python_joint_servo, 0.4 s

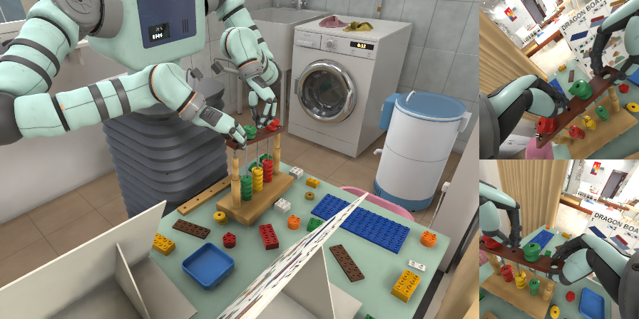R joints 38 61 -51 133 51 -68 107, 404 -108 950, -1 50 -87, 100 3 0, 22, tips 13 21 104, 19 54 105, 5 58 105. L joints 37 13 -45 122 54 -132 115, 400 -12 952, 1 -20 -98, -100 -4 0, 0, tips 13 -37 103, 21 -43 106, 4 -42 105. Torso joints 290. Base. Camera 832 -581 1320, -55 63 -55, 76 65 -3
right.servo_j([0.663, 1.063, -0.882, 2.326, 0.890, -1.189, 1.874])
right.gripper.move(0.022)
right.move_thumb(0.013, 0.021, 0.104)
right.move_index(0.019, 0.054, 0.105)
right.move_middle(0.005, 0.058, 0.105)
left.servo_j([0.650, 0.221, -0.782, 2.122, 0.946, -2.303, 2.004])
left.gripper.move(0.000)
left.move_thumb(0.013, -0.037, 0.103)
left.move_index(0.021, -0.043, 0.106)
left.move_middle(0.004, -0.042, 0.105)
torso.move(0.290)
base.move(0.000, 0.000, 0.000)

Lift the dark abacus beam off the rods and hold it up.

right.servo_j([0.666, 1.063, -0.882, 2.327, 0.895, -1.190, 1.873])
right.gripper.move(0.007)
right.move_thumb(0.015, 0.045, 0.096)
right.move_index(0.018, 0.044, 0.101)
right.move_middle(0.005, 0.044, 0.100)
left.servo_j([0.677, 0.222, -0.734, 2.155, 1.048, -2.400, 2.048])
left.gripper.move(0.038)
left.move_thumb(0.012, -0.011, 0.104)
left.move_index(0.021, -0.065, 0.106)
left.move_middle(0.004, -0.066, 0.105)
